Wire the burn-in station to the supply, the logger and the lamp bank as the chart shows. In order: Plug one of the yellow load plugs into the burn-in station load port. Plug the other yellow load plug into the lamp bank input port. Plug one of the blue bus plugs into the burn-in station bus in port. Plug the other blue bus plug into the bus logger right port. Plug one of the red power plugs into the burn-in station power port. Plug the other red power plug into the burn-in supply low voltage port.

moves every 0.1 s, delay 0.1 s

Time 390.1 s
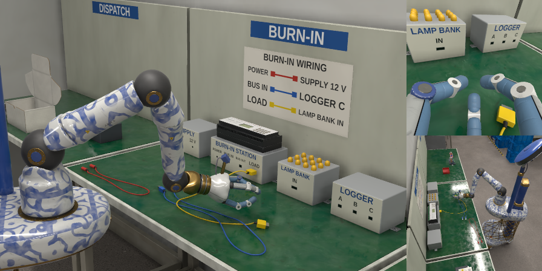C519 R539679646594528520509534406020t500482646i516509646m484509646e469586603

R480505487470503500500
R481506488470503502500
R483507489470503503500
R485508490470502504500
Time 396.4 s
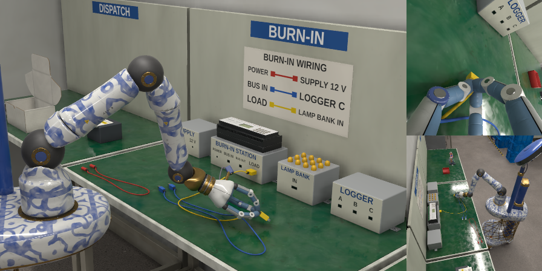C519 R541685634589546499520460410000t500494648i506500644m492507647e464579617

R521485528514477489500t500517490i486496491m518487487
R526488534514476489500t500518489i484495490m520486485
R528492536515476489500t500519489i483494490m521485485
R529498535515476489500
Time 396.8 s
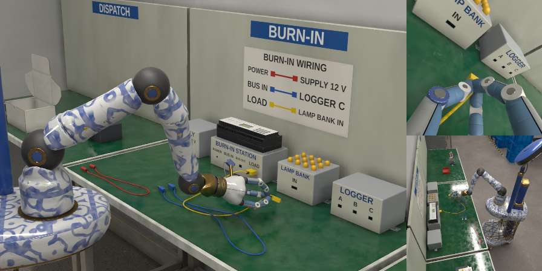C519 R549680645590531531540471413000t500495647i506500643m493507647e468584605

R528503534514476489500
R525508529511480491500
R521510523509484493500
R516510516505491496500i483494489
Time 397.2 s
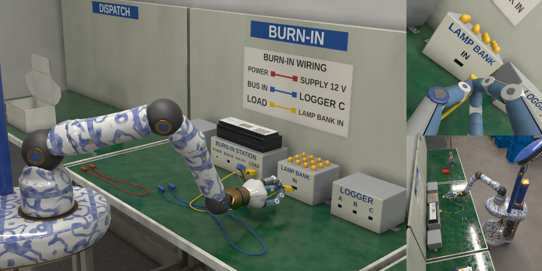C519 R562681662576508564564480426000t500495648i506500644m493507647e476603598

R512508511502496499500t500516491i486496492m517487488
R507504507t500512494i491499496m512490492
Rt500508496i496501499m507493495
R500500500m508493495
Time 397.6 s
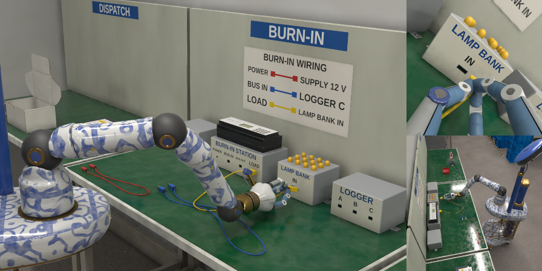C519 R566683666573505569568481429000t500494648i506501644m493507647e479613600

Rt500510495i494499498m509492494
Rt500511494i493499497m511491493
R500500501
R499502504502500500500t500509495i495499498m508492495
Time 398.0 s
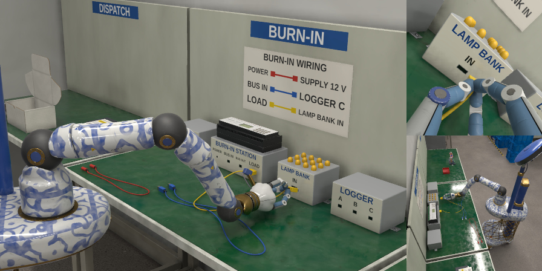C519 R566683666573505569568481429000t500494648i506501644m492507647e479613600

R497503508504500501500t500509495m509492494
R497505511506499502500t500510495i494498497m510491494
R497505512508499502500t500509495i496499498m508492495
R498505511509499502500
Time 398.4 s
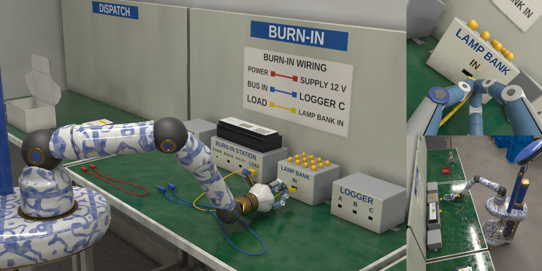C519 R565685670572501569569487429000t500494648i506502645m492507647e479616601

R500503510509499502500
R501502507507499502500
R501501505505500501500
hold
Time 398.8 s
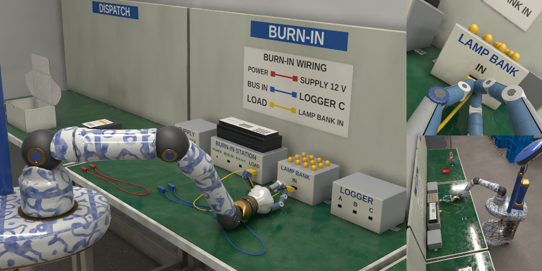C519 R565686673571495570570497428000t500493648i505503644m492507647e480623602

R500501502
hold
hold
hold
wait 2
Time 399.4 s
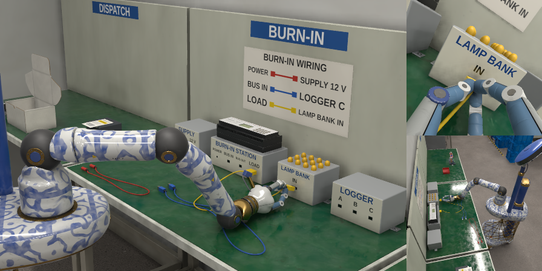C519 R565685673572494569569498428000t500493648i505503644m492507647e480624602

hold
hold
hold
hold
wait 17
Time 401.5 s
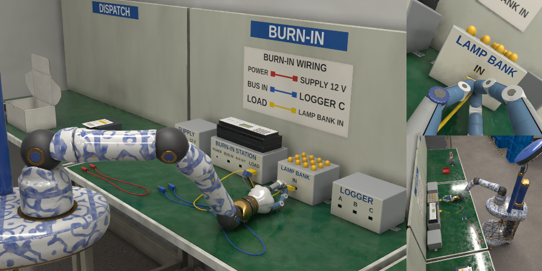C519 R566686673572494569569498428000t500494648i505503644m492507647e480624602

hold
hold
hold
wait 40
R500500502499499501500
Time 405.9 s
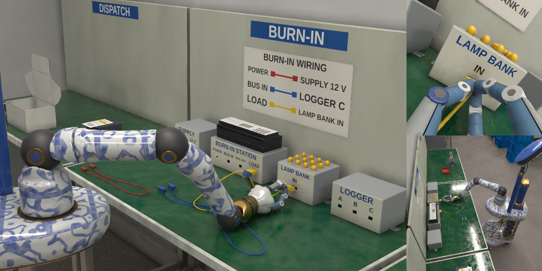C519 R566686673572494569569498428000t500494648i505503644m492507647e480624602

R500498502499500502500
R501495500
R501495499499500501500
R501497500
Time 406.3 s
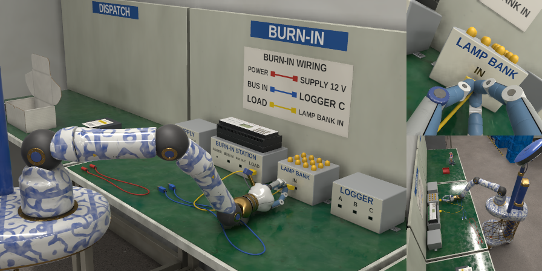C519 R566685674572496570570498428000t500494648i505503644m492507647e480622602

R500497500
hold
hold
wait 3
R501501500
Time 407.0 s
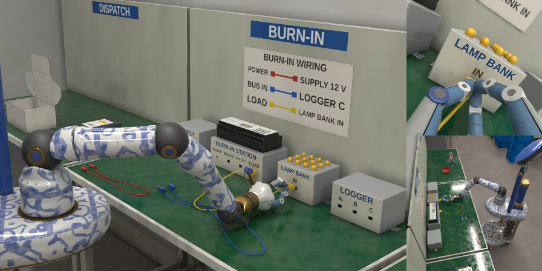C519 R566684673572497570570498428000t500494648i505503644m492507647e480620602

R502502500
R503502500
R502501501
R502501501
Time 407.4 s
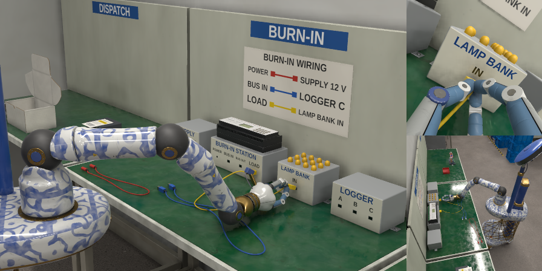C519 R567684673572497570570498428000t500494648i505503644m492507647e480621602

R502501502
R502501502
R502501502
hold
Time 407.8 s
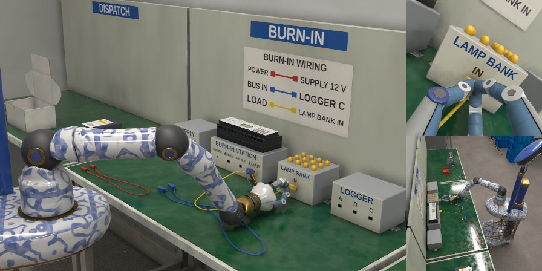C519 R567685674572497570570498428000t500494648i505503644m492507647e480622602

hold
R501502501498501500500
R501503501497501501500
R500503502496501501500
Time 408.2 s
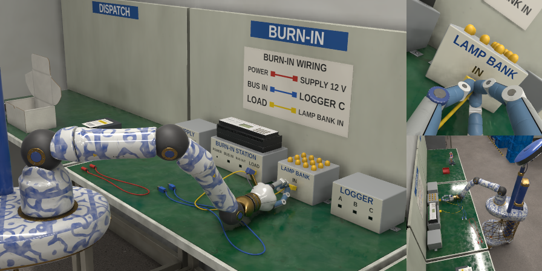C519 R567685674572498569569497428000t500494648i505503644m492507647e480622603

R500503502495502501500m509493495
R501504502494502501500t500510495i495498498m510492494
R501504502494501501500t500511494i494497497m511491493
R501505503494501501500t500512494i493497497m512491493
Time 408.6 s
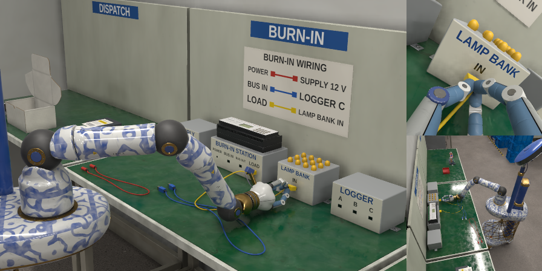C519 R567686674574504568568493427000t500494648i505502644m492507647e480619603

R501504503494502501500t500513493i492496496m513490491
R501504503494502501500t500514493i491495496m514490491
R501504504494502501500t500515492i490495495m515489490
R502504504495501501500t500515491i489494494m517488489
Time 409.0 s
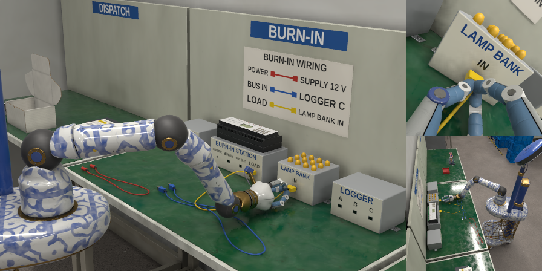C519 R567688674575509565566488426000t500494648i505502644m492507647e480616605

R502503503496501501500t500516491i488494493m518488488
Rt500516490i487493492m519487487
R502500503t500517490i486492491m520487486
Rt500518489i485492490m521486485
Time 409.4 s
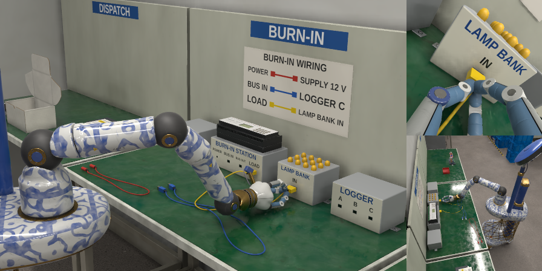C519 R567688674576513564565485425000t500494648i505503644m492507648e479614606

Rt500519489i484491490m522486484
Rt500520488i483491489m523485483
R504501504t500520487i483490488m524485482
R505501505t500521487i482489487m525484481
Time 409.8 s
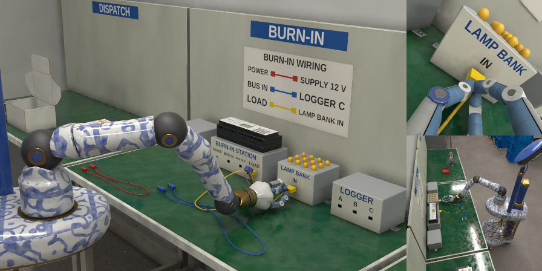C519 R567688674576513564565485425000t500494648i505503644m492507648e479614606

R506501506m524484481
R507500507t500517490i487492492m520487486
R507500508t500512493i492495496m514490491
R508499509t500509496i496498499m510492494
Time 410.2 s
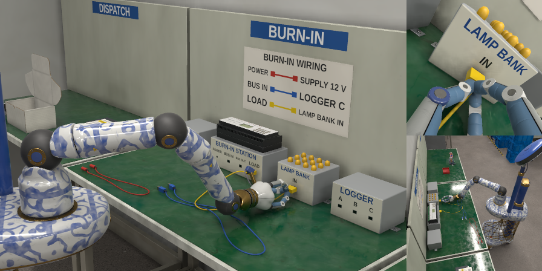C519 R568689674576513563565485425000t500495647i505502644m491507648e479615607

R508499509t500510495i494497497m512491493
R509499510i492496496
R509500508t500511494i491496495m514490492
R510500509t500512493i490495494m515489490
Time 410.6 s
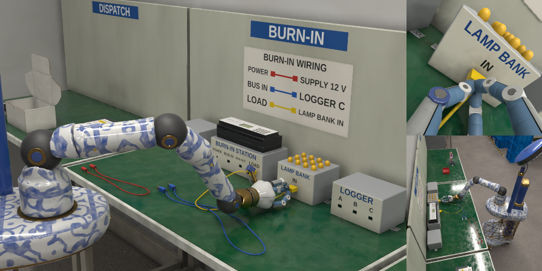C519 R568688676576513564565485425000t500495647i506502645m491507647e479616608

R512500510t500513493i489495494m516488490
R513500510i487494493m517488489
R502502501t500514493i486493492m518487489
R502501501t500515492i485493491m519486488
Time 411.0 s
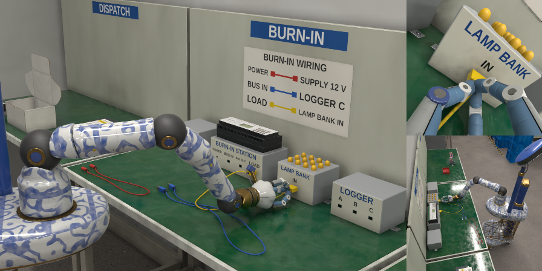C519 R568688676576513564565485426000t500495647i507502645m491507647e479616608

Rt500516491i484492490m520486487
Rt500517490i483492489m521485486
Ri482491488m522485485
Rt500518489i481491487m523484484
R503500502t500519488i480491486m524484483
R501500501t500520487i479490485m525483481
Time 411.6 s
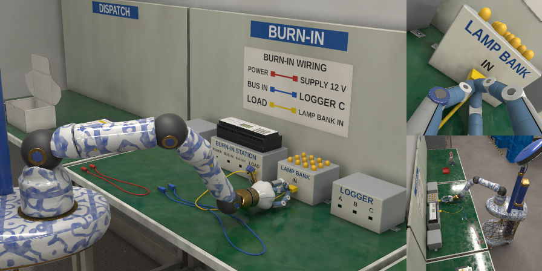C519 R568689676576513564565485426000t500496647i507502645m492507647e480616607

R500499500i478489484
R499500499t500521486i477489483m526482479
R498500498t500522485i477489482m527482478
R498500498t500518489i481491487m523484484
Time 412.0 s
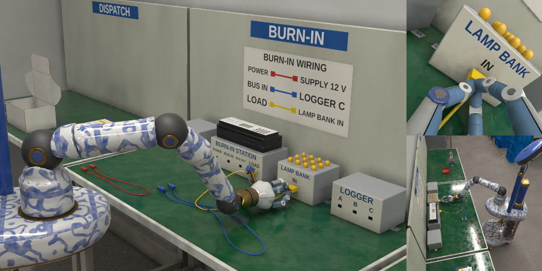C519 R568689676576513564565485425000t500496647i507502645m492507647e479615607

Rt500519488i480490486m524484483
Rt500521486i478489483m526483479
Rt500523484i476488481m528481477
hold
Rt500521486i478489484m526483480
R498499499t500514490i485493489m519487486
Rt500499497i498501498m504496495
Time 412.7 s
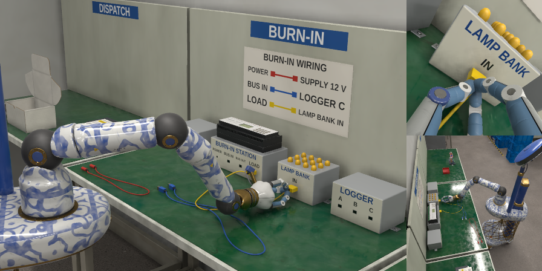C519 R568689675576513564565485426000t500495647i507502645m492506647e479615607

R497499498t500489499i507506501m494502499
R496499497t500487500i509508502m493503499
R495499496t500488501i510507503m493502500
R495499496t500495501i505503502
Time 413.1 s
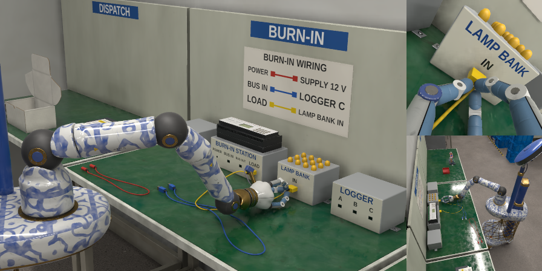C519 R567688675576513564565485425010t500487646i511506645m488508646e479614606

R493499493t500499500m499500500
R489497490t500501500
R484496486t500501500m501500500
R480493485499500500500t500501500
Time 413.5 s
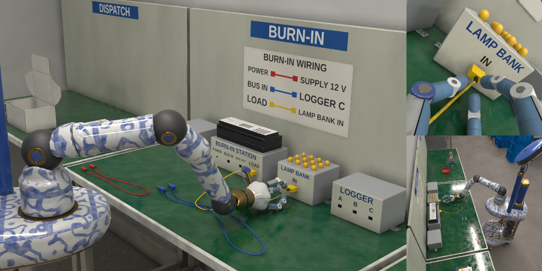C519 R564688672576513564565485425020t500481647i516509647m484509646e479612604

R478486487497499500500
R477479493495498501500
R478479499486496502500
R478482502478494503500
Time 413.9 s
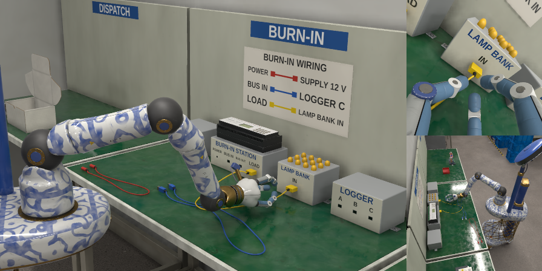C519 R556684667576515564565483426019t500482647i516509647m485509646e476601600

R479485504474494505500
R479486505472496508500
R478487506472498510500
R475488507473500511500
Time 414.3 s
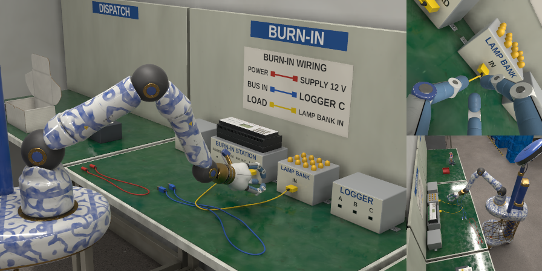C519 R546677668568543559573465441019t500482647i516509647m485509646e466580608

R471489509475503514500
R467490512476506516500
R462491514479509519500
R458492516483512521500
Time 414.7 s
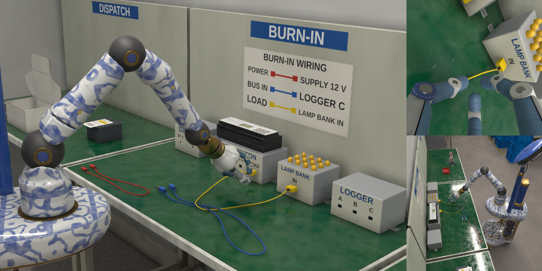C519 R534673671558573536579460453019t500482647i516509647m485509646e450565623

R457495516489514522500e475493527
R457499516494515523500e489499514
R461503514499515524500
R462506514504514525500
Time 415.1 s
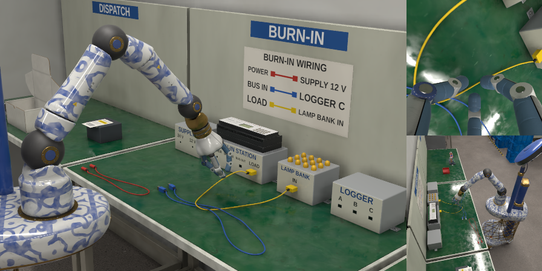C519 R515672677537592514579477444019t500482647i516509647m485509646e439561635

R466508512509513525500
R470509511512511525500
R474510510514509525500
R477510509516507524500
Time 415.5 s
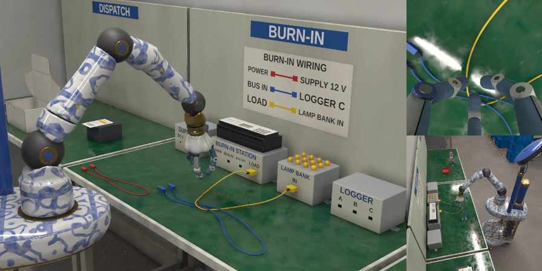C519 R500675682507598520570510429019t500482647i516509647m485509646e444563631

R481510507518505523500
R483511506519504523500
R486511506520502523500
R487511506521500522500
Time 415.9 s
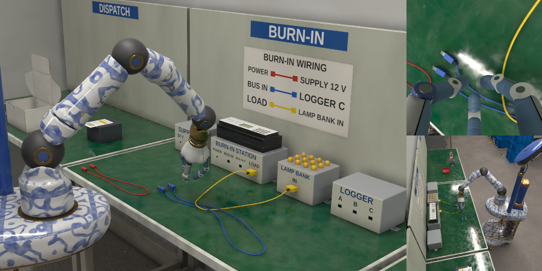C519 R490679686478588543554547431019t500482647i516509647m485509646e455570621

R487512506521499521500
R487514506521498520500
R488516508515498514500
R489517508509499507500
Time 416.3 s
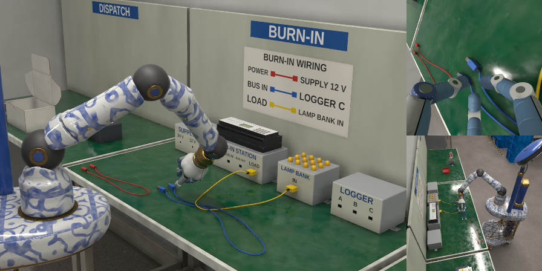C519 R484684689455561565536579450019t500482647i516509647m485509646e469586610

R492511505504500503500
R497504502
hold
hold
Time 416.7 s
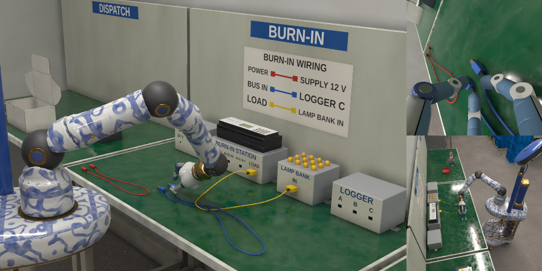C519 R480688692451553569531585457019t500482647i516509647m485509646e473594608

R498501506499494500500
R496502513499488500500
R495505518500486500500
R494507517500488500500
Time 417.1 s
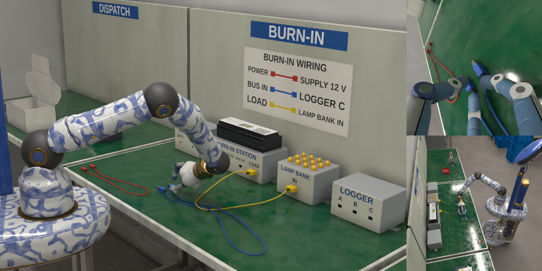C519 R480688693447553566533585458019t500482647i516509647m485509646e474596613

R493508513500493500500
R494509511
R496509507
R497508504
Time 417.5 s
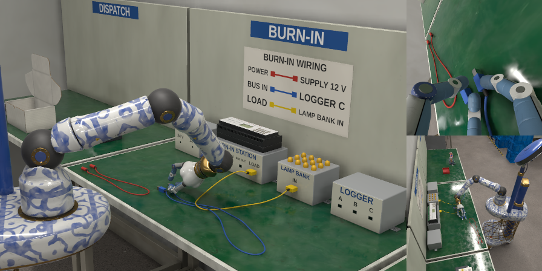C519 R477692700438553558539585464019t500482647i516509647m485509646e475602620

R498505502
hold
hold
Ri500502500
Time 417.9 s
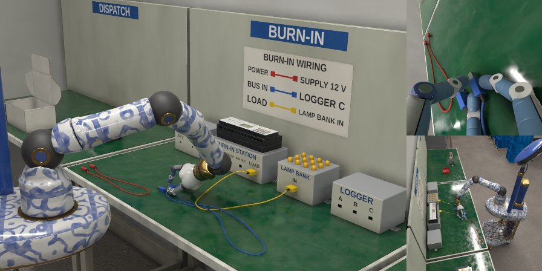C519 R476694701438553558539585464018t500482647i515507646m485507646e475604621

Rt500503500i497500500m502501501
R500502500t500505500i495499500m504499501
Rt500505500
Rt500505500i500502500m500502500
Rt500505500
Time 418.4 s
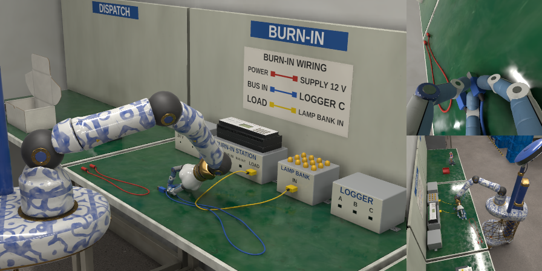C519 R476694701438553558539585464012t500487647i513505647m487505647e475604621

Rt500505500
Rt500501500i498501500m502501500
Rt500506496i490496495m511496495
Rt500512492i482492490m518491490
Rt500516490i478489486m522489486
Ri479490487
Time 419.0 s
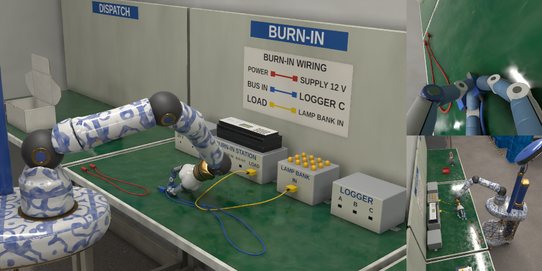C519 R476694701438553558539585464007t500492645i512505645m488504646e475604621

Rt500514492m521491487
hold
hold
Rm521492487
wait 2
R500495499
R500489499
R500481499
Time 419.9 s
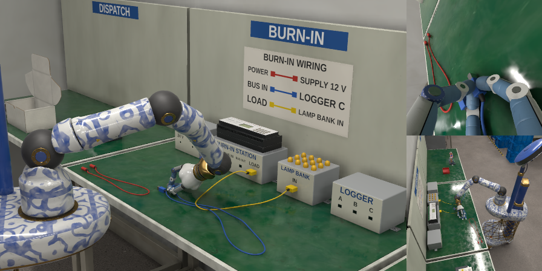C519 R476693701438553558539585464005t500493645i512505645m489504645e475603621

R500476500t500512493i478491486
R500474500
R499476500
R499484500
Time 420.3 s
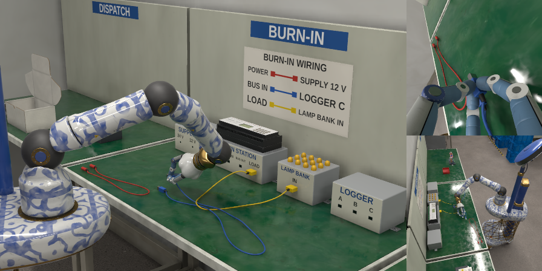C519 R476684701438553558539585463005t500494645i512505646m489504645e473597620

hold
hold
hold
R506496505497510500500
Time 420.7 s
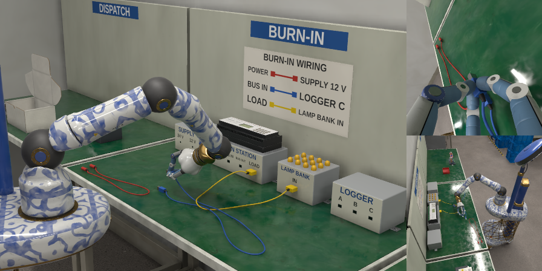C519 R476681701438553558539585464005t500494645i512505646m489504645e472594620

R511492511493520499500
R515490515491524495500t500511494i477491486m522492487
R518491519490522489500
R519492520490519483500
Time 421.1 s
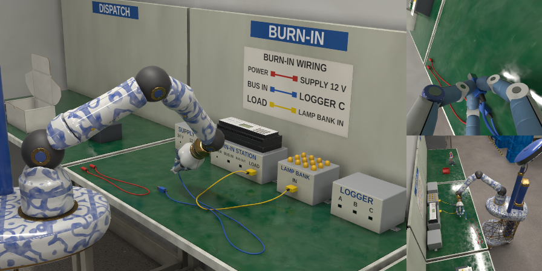C519 R482678706457562566530579446005t500494645i512505646m489505646e468586619

R519493521490516480500
R519495521491513478500
R518497521491512476500
R517499520492511475500
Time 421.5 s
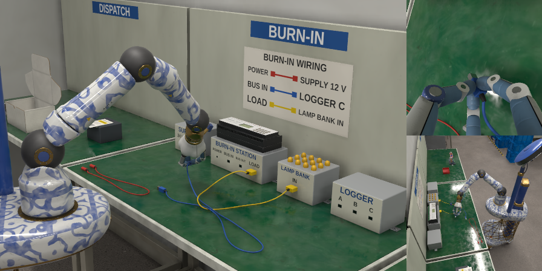C519 R491677715492578562536560429005t500494645i512505646m489505646e458574627

R516500518493510474500
R516502517494510474500
R513503517494510474500t500510494i476491485m523492486
R512504517495510474500
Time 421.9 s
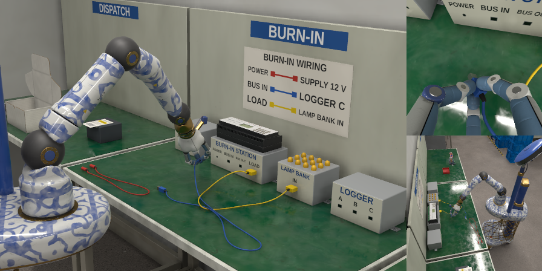C519 R499677722529580552543538418005t500494645i512505646m489505646e446570640

R512505516496509473500
R512506514496509473500
R510507513496510473500
R509507513497510473500e459536549
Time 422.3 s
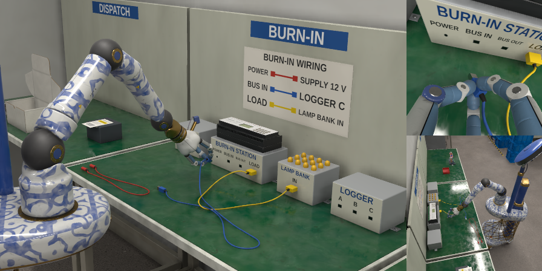C519 R506679728563566541541516410005t500494645i512505646m489505646e432574660

R509507512498510473500
R509508512499511473500
R509509511499511473500
R510510512499510475500t500509495i476491484
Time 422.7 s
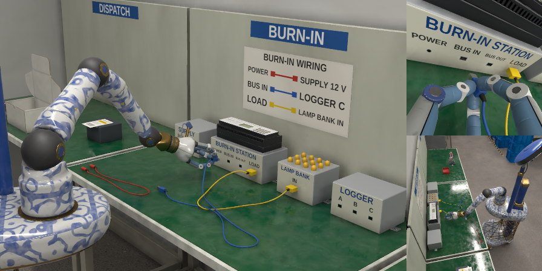C519 R511681732588538528531500405005t500494645i512505646m489505646e418590678

R511511513500509478500
R512511512500506486500
R510509509500502494500
R506505505
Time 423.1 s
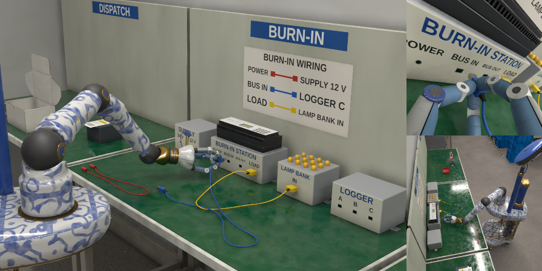C519 R516684737597515518519493402005t500494645i512505646m489505646e417612686

R502502502m524493485
hold
hold
R500502503
